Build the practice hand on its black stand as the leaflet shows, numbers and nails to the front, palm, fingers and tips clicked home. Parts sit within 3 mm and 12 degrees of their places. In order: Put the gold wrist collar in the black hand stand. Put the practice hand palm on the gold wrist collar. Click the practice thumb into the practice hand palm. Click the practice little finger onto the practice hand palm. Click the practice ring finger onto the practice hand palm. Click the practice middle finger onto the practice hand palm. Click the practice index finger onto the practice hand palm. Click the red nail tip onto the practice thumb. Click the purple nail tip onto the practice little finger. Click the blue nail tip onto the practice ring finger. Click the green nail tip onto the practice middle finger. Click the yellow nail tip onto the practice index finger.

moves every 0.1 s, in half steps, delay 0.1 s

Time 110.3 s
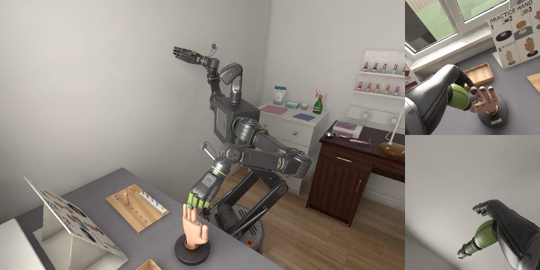C525 R470530616425472440441487580096t515488623i521606624m504606625r487607622l472604602e524585688 L493642406474596510558507581005t516467624i516439624m507455563r490457556l478458551e591619437

hold
hold
hold
hold
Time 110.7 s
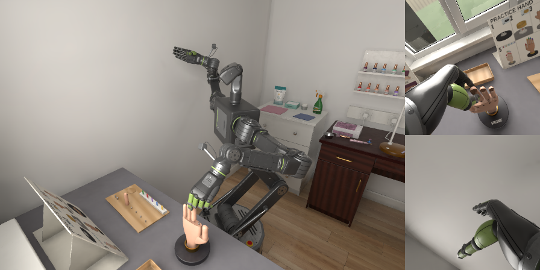C525 R470530615425472440441487580096t515488623i521606624m504606625r487607622l472604602e524585688 L493642406474596510558507581005t516467624i516439624m507455563r490457556l478458551e591619437

L498502500
L500502500
hold
L500502500
hold
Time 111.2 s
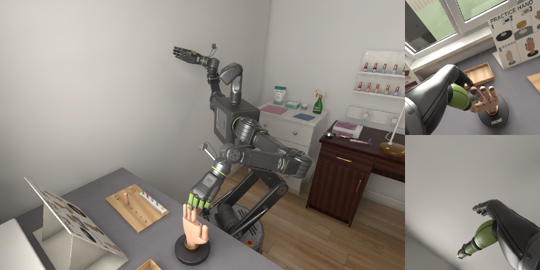C525 R470530615425472440441487580096t515488623i521606624m504606625r487607622l472604602e524585688 L494642406474596510558507581005t516467624i516439624m507455563r490457556l478458551e592619437

L498502502t500485495
L496502503
L494502501
L494502499
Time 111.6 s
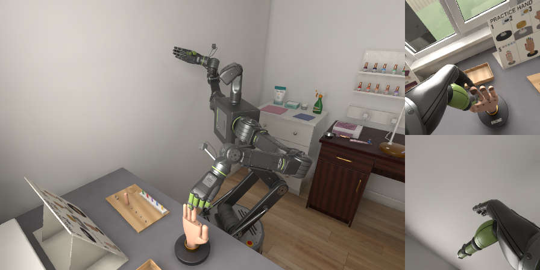C525 R470530615425472440441487580096t515488623i521606624m504606625r487607622l472604602e524585688 L493642406474596510558507581005t515467624i516439624m507455563r490457556l478458551e592619437

L495504497
hold
L500502498
L500502498
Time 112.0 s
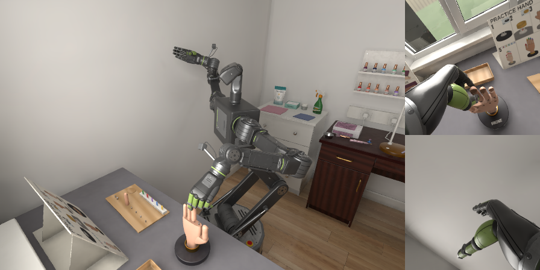C525 R470530615425472440441487580096t515488623i521606624m504606625r487607622l472604602e524585688 L493642406474596510558507581005t515467624i515439624m507455563r490457556l478458551e591619437

L500504498
L502504500
hold
L499504504
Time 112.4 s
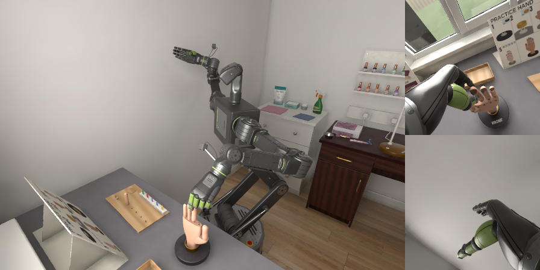C525 R470530615425472440441487580096t515488623i521606624m504606625r487607622l472604602e524585688 L494642406474596510558507581005t515467624i516439624m507455563r490457556l478458551e592619438

hold
L496504503
L494504501
L494504501
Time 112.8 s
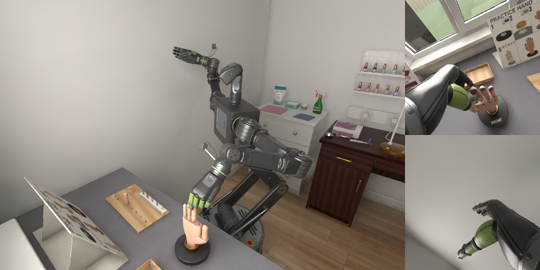C525 R470530615425472440441487580096t515488623i521606624m504606625r487607622l472604602e524585688 L494642406474596510558508581005t515467624i516439624m507455563r490457556l478458551e592619438

L493504497
L495504495
hold
hold
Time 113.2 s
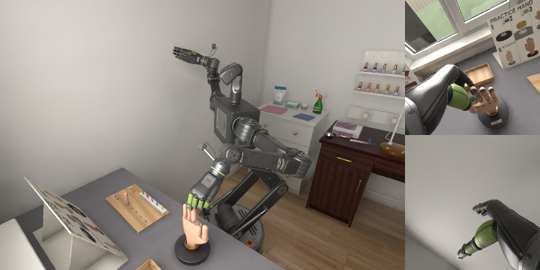C525 R470530615425472440441487580096t515488623i521606624m504606625r487607622l472604602e524585688 L493642406474596510558507581005t515467624i515439624m507455563r490457556l478458551e591619437

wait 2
L500506500
L502510502
L502516500
L500520500
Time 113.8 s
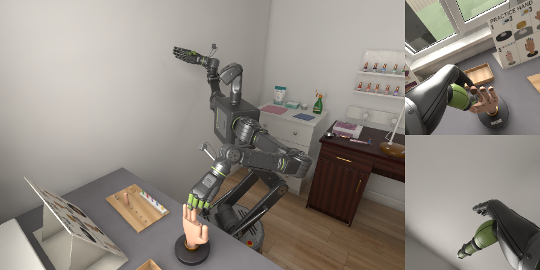C525 R470530616425472440441487580096t515488623i521606624m504606625r487607622l472604602e524585688 L493642406474596509558508581005t515466624i515439624m507455563r490457556l478458551e592619437

L498500498500500500500
L500498498502500498500
Lt501487496i503515495
hold
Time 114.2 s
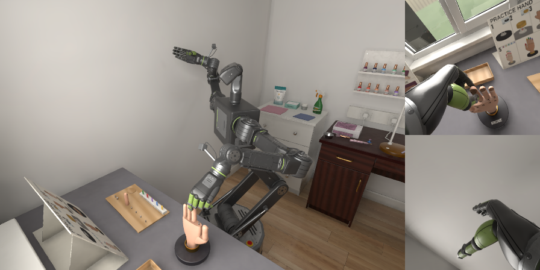C525 R470530615425472440441487580096t515488623i521606624m504606625r487607622l472604602e524585688 L493643406474596510558507581004t514466623i515438625m507455563r490457556l478458551e592619438

hold
hold
hold
L498502500
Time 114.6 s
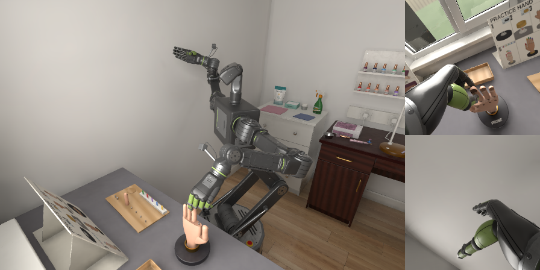C525 R470530615425472440441487580096t515488623i521606624m504606625r487607622l472604602e524585688 L494643406474596510558507581005t514466624i517439625m507455563r490457556l478458551e592619438

L498508500t503486496
L498510500
L496510501
L496508501
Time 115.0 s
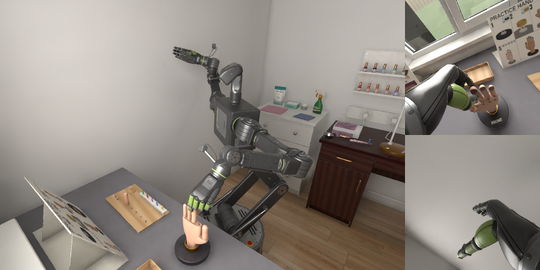C525 R470530615425472440441487580096t515488623i521606624m504606625r487607622l472604602e524585688 L493644406474596510558507581004t514466624i517439625m507455563r490457556l478458551e592619438

L498510500
hold
L496500499500500500500t504486496
L496500499
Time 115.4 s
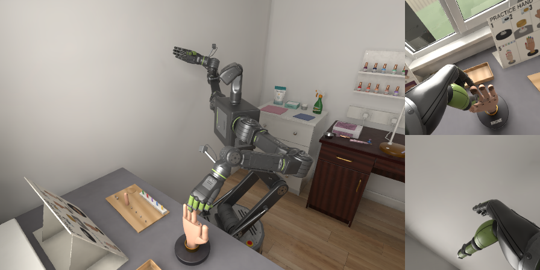C525 R470530616425472440441487580096t515488623i521606624m504606625r487607622l472604602e524585688 L493644406473596510558508581005t515466624i517438625m507455563r490457556l478458551e592619438

hold
hold
hold
hold
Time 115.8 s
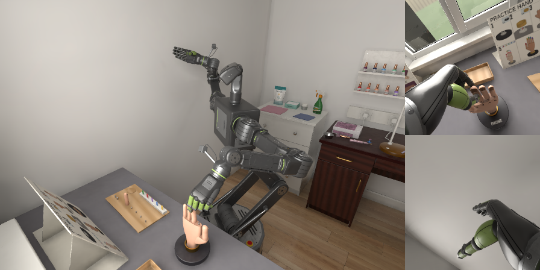C525 R470530615425472440441487580096t515488623i521606624m504606625r487607622l472604602e524585688 L493644406473596510558508581005t516466624i517438625m507455563r490457556l478458551e592619438

L498506500500494498500
L498510502500490498500
L498512502500490500500
L498516500502492500500
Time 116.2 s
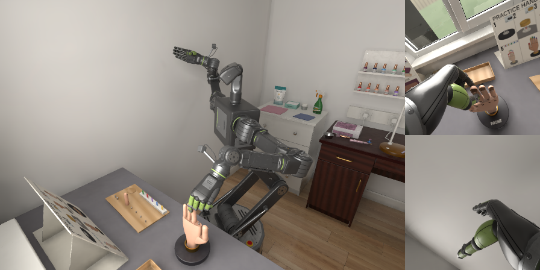C525 R470530616425472440441487580096t515488623i521606624m504606625r487607622l472604602e524585688 L493645406473596508555508583004t516466624i517438625m507455563r490457556l478458551e592619438

L498516498502494498500
hold
hold
hold
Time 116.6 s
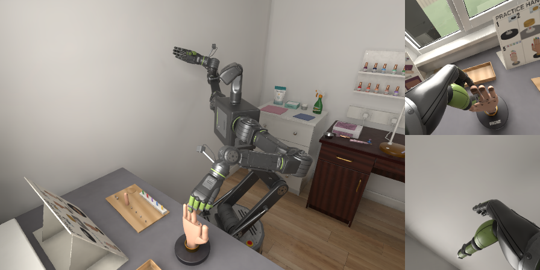C525 R470530616425472440441487580096t515488623i521606624m504606625r487607622l472604602e524585688 L493645406472596508552508585004t517466624i517438625m507455563r490457556l478458551e592619438

hold
L500516500
L500520500
L500522498
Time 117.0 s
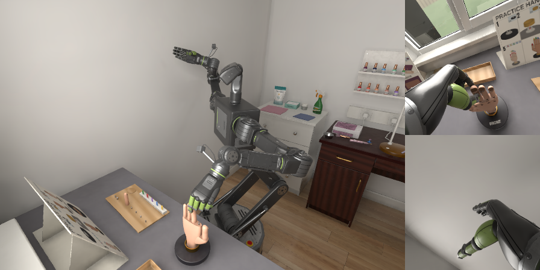C525 R470530616425472440441487580096t515488623i521606624m504606625r487607622l472604602e524585688 L493645406472596507552508585004t517466624i517438625m507455563r490457556l478458551e592619438

L498522498
L498500498
hold
L496502499500500500500
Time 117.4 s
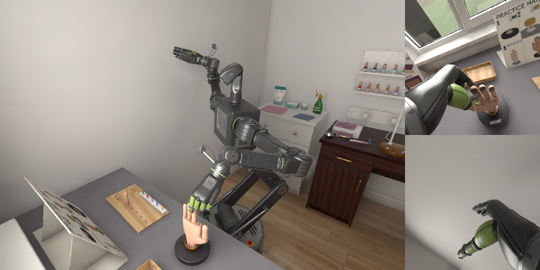C525 R470530615425472440441487580096t515488623i521606624m504606625r487607622l472604602e524585688 L494645406473596508551507585005t517467624i517439625m507455563r490457556l478458551e592618438

hold
hold
L496502501
Lt500492498i500508498
L496502501500500498500t500499500i500501500
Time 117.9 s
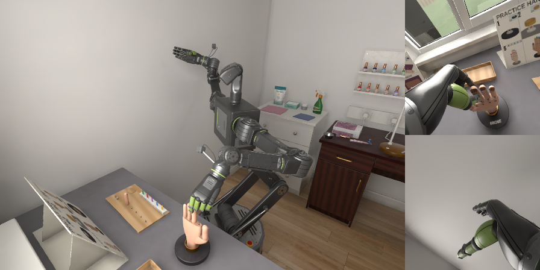C525 R470530615425472440441487580096t515488623i521606624m504606625r487607622l472604602e524585688 L494645406473596508551508585005t517467624i517439624m507455563r490457556l478458551e592618438

Lt500502500i500498500
Lt501502500i501498500
hold
Lt500501500
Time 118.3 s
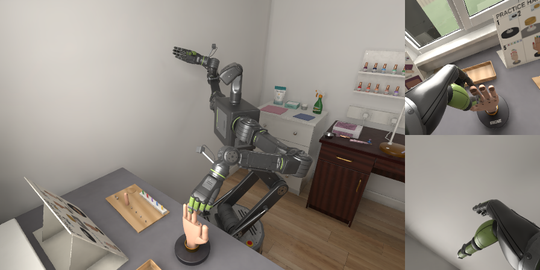C525 R470530615425472440441487580096t515488623i521606624m504606625r487607622l472604602e524585688 L493646406474596508551507585009t517470625i517437625m507455563r490457556l478458551e592618438

L498490502t500501500i500501500
L498470502
L488458510500500502500t499504500i499499500m500501502r500501502l500501501
L468462526497500509500
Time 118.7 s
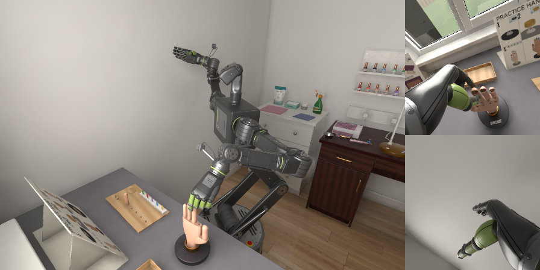C525 R470530615425472440441487580096t515488623i521606624m504606625r487607622l472604602e524585688 L493641406473596508551508586010t517471625i517437625m507455563r490458556l478458551e591618437

L448478541496498515500m500501504l501502502
L434502554495498519500t499501500i499498500m500501505r500500502l501502503
L425520562494498521500m500500504r500501506l501502503
L422526562494496521500t499500500i499498501l500501505
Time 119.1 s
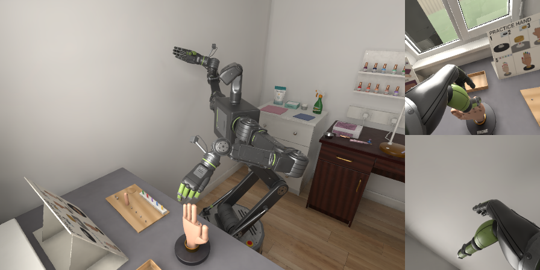C525 R470530615425472440441487580096t515488623i521606624m504606625r487607622l472604602e524585688 L479640417460592504548518586013t516474625i515434625m507457569r490459560l479461554e585616435

L422524562495498519500m500500502
L422524562495500517500i500499500m500500502r500500502l500500503
L422526562496500515500m500500502r500500502
L423528562497502509500m500500502l501500502
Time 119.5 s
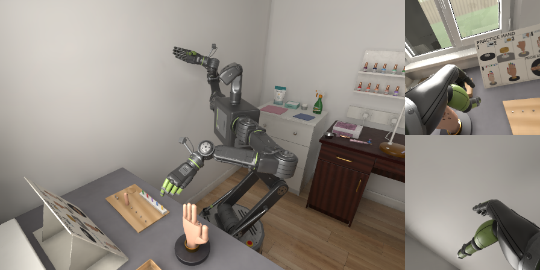C525 R470530615425472440441487580096t515488623i521606624m504606625r487607622l472604602e524585688 L462645430449586500545527585014t515474625i515433625m507457571r490459564l478461558e571615431

L423528562499504504500m500500502
Re500500500 L422530562500506500500m500500502e402492497
L421532560501508494500m500500502
L421530558502510487500
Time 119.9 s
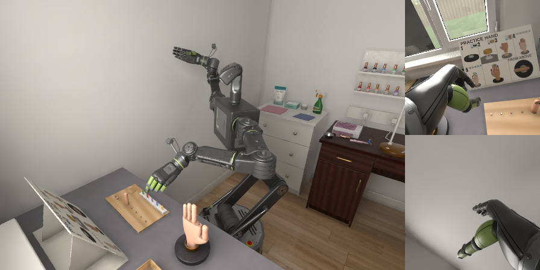C525 R470530615425472440441487580096t515488623i521606624m504606625r487607622l472604602e524585688 L445652444449586502549527583014t515474625i515432625m507457573r490459566l479461560e550614430

L423532560503510483500
L423532560503512481500
L423534558504514477500
L423534558504516477500
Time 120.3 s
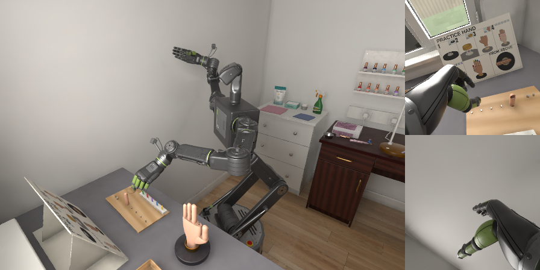C525 R470530615425472440441487580096t515488623i521606624m504606625r487607622l472604602e524585688 L428660456463592509560516579014t515474625i515432625m507457574r490459566l479461560e528613435

L427532557504514479500
L434532552503512481500e419496549
L450532539502510486500
L473530521
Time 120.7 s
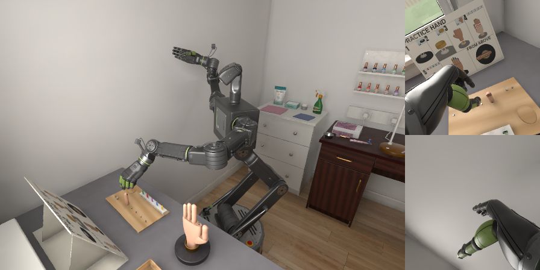C525 R469530616425472440441487580096t515488623i521606624m504606625r487607622l472604602e524585688 L414668468478597514568505573014t515474625i515432625m507457574r490459566l479461560e510613445

L491524506
L498512500
L502502498500500500500
L502500500
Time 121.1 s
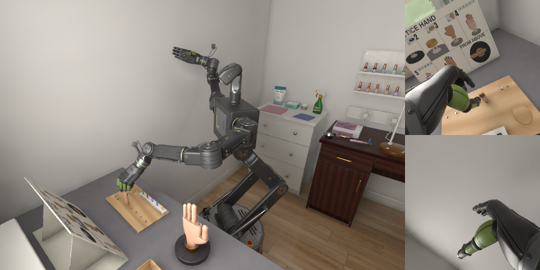C525 R470530615425472440441487580096t515488623i521606624m504606625r487607622l472604602e524585688 L412672468479597514569504572014t515474625i515432625m507457574r490459566l479461560e509615446

hold
hold
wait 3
L506496497
hold
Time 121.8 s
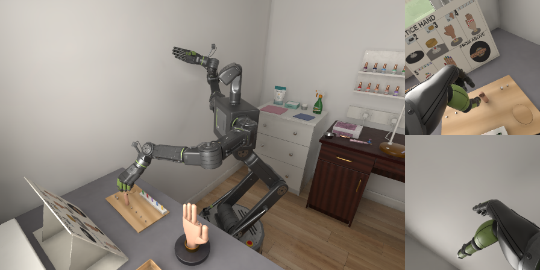C525 R470530615425472440441487580096t515488623i521606624m504606625r487607622l472604602e524585688 L413672468479597514569504572014t515474625i515432625m507457574r490459566l479461560e509615446

hold
hold
L493514505
L485530509500500502500t500499500
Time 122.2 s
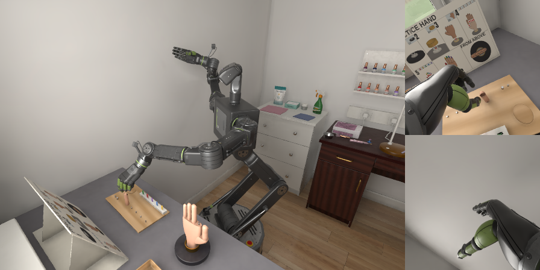C525 R470530615425472440441487580096t515488623i521606624m504606625r487607622l472604602e524585688 L413672468479597514569505572014t515474625i515432625m507457574r490459566l479461560e508615447

L487538508t500494499i500504499l500500499
L493536505t500499500i500502500l499500500
L498532502t500495499i500504499l500500499
L502526500t500501500i500498500l500500501
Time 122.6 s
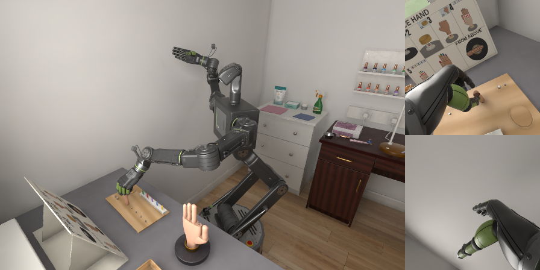C525 R469530615425472440441487580096t515488623i521606624m504606625r487607622l472604602e524585688 L410680470478597514569505572010t515471624i515435625m507457574r490459566l478461559e506619449

L502514498t500502500i500500501l501500500
hold
hold
Lt500496500i500506500
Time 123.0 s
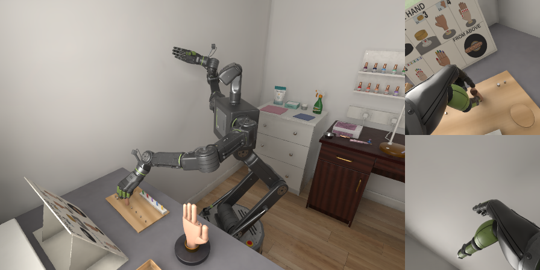C525 R470530615425472440441487580096t515488623i521606624m504606625r487607622l472604602e524585688 L410683470478596514569505572012t515472624i515434626m507457574r490459566l479461559e506620449

Li501507499
L502498500i501507499
Lt500496500i501505500
Lt500495499i500505499
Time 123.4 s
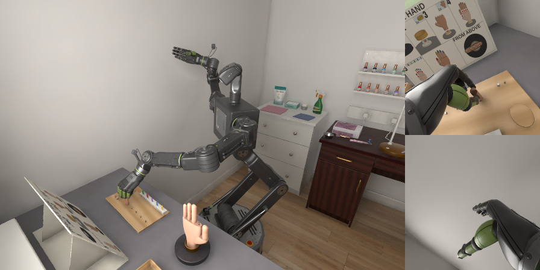C525 R470530615425472440441487580096t515488623i521606624m504606625r487607622l472604602e524585688 L410683470478596514569505572006t515470624i516440625m507457574r490459566l479461559e506620449

Lt501490497i501510497m500500497r500500497l500500498
Lt501486495i502515494l500500497
Lt501485495m500500497l501500497
Lt501484495i502515494m500500497r499500497l501499497
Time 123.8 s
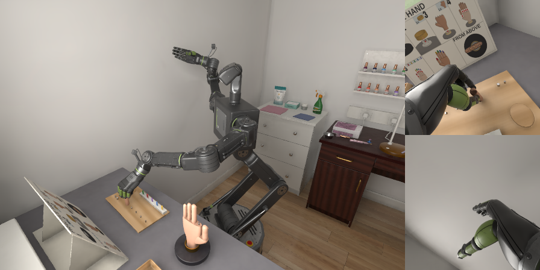C525 R470530615425472440441487580096t515488623i521606624m504606625r487607622l472604602e524585688 L410683470478596514569505572004t515468624i516442625m507457571r491459563l479461557e506620449

Lt501487496i502512496m500500497
Lt501492498i501507498m500500497r500500497l500500498
L502494500m500500497r500499497l500500498
L502480500m500500497l500500498
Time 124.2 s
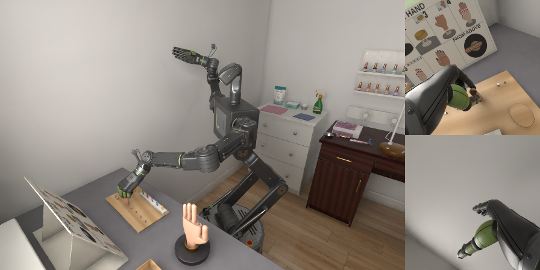C525 R470530615425472440441487580096t515488623i521606624m504606625r487607622l472604602e524585688 L410683470478596514569505572004t515468624i516441625m507456568r490459560l479460555e506620449

L504464497m500500497r500499498l500499498
L515458491500498500500
L528458485m500499498r500499498l500499499
L550460473500498500500
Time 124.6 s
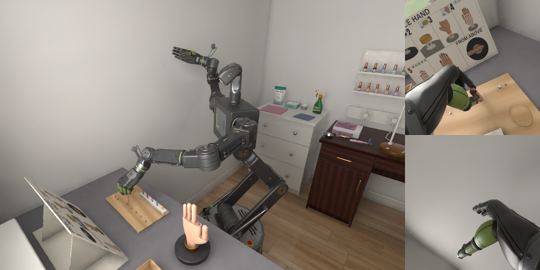C525 R469530616425472440441487580096t515488623i521606624m504606625r487607622l472604602e524585688 L412676469478596514568505573005t515468624i516441625m507456565r490458558l479460552e509617446

L570462461500498500500
L581462453500496500500t501491498i502509498
L585460453t501489497i502510497l500499499
L587460452502496498500t501488497i502512496m500500499r499499499
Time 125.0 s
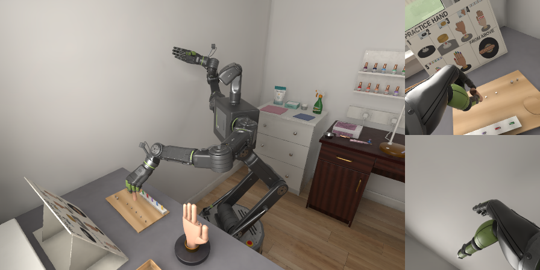C525 R470530615425472440441487580096t515488623i521606624m504606625r487607622l472604602e524585688 L427668460477596513566506575005t515468624i516441626m507455564r490458557l478459552e525613436

L585460453t501486496i502514495
L585462453500496500500t501484495i502516494
L585460453500496500500t502483494i503517493
L585462453
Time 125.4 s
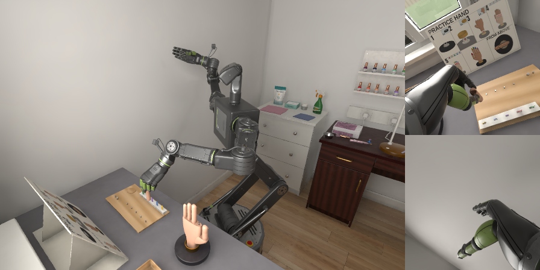C525 R470530615425472440441487580096t515488623i521606624m504606625r487607622l472604602e524585688 L446660450476596513564505577004t515468624i516441626m507455563r489457556l478458551e546612430

L585460453500498498500
L585462453500496498500
L586462455502496498500
L584460455502496500500
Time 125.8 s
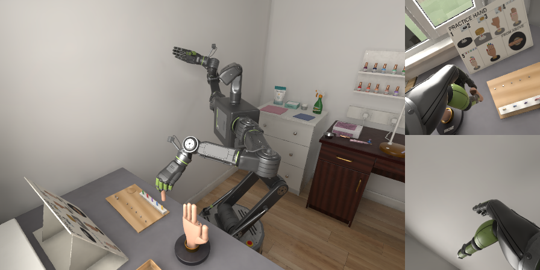C525 R470530615425472440441487580096t515488623i521606624m504606625r487607622l472604602e524585688 L465651440477596512562505578004t515467624i518442626m507455563r489457556l478458551e567613430

L582460455500496500500t502485495i500515494
L583462453t503487496i500513495
L583462453500498498500t503489497i500512496
L581462453502496498500t502490498i501510497e565530525
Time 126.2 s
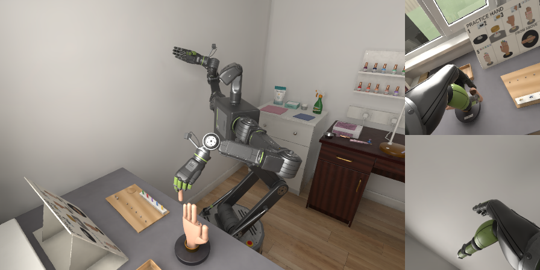C525 R470530615425472440441487580096t515488623i521606624m504606625r487607622l472604602e524585688 L484643430476596512560505580004t516467624i516441625m507455563r489457556l478458551e586617435

L579464454t501493498i501507498
L562474451500498500500t500491498i501509497
L545488445500496500500t500493498i501508498
L521502444
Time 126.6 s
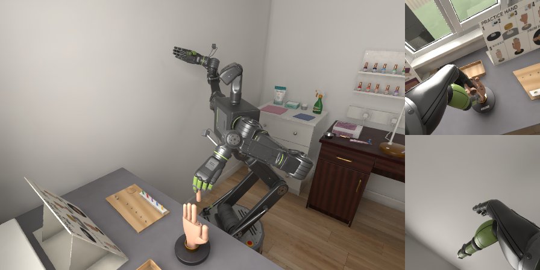C525 R470530615425472440441487580096t515488623i521606624m504606625r487607622l472604602e524585688 L500636419476596512558505581005t517468624i516441626m507455563r489457556l478458551e596622440

L500514443
L486522446t500492498i502509497
L483524448t500490497i502511496
L485518458t500488496i502513495
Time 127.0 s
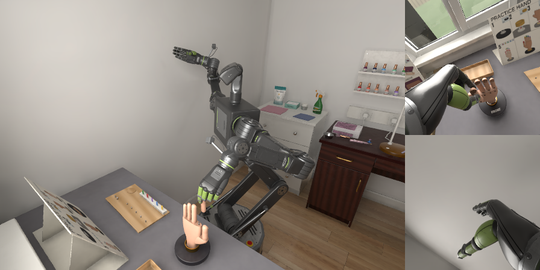C525 R470530615425472440441487580096t515488623i521606624m504606625r487607622l472604602e524585688 L501639409476596512558504582005t517468624i516441626m507455563r489457556l478458551e595622439

L489512470t501486496i502514495e491502495
L493506483t501488496i502512496e493506497
L495502495t500492498i501507498
hold
